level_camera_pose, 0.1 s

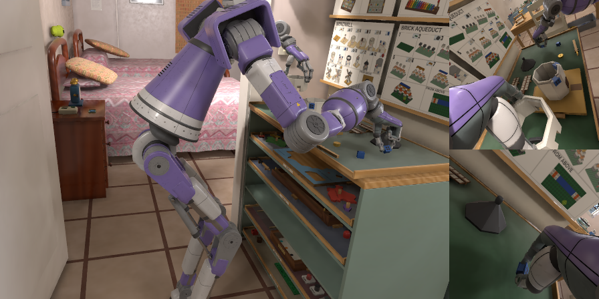R 563 389 1150, 14 99 -8, 97 -12 23, 5, tips 15 33 124, 15 63 125, 7 44 68, -10 42 60. L 325 240 1599, 0 100 0, -79 0 61, 93, tips 15 7 124, 23 -102 126, 6 -100 126, -10 -43 55. Base. Camera 1235, 2 35 94, 100 -5 0
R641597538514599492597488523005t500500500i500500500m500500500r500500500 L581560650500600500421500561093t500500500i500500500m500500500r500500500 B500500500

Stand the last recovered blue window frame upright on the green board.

R641598538520593470594491533001t501502500i500497499r500500499 L581560650500600500421500561078t501483503i499509502m500507500
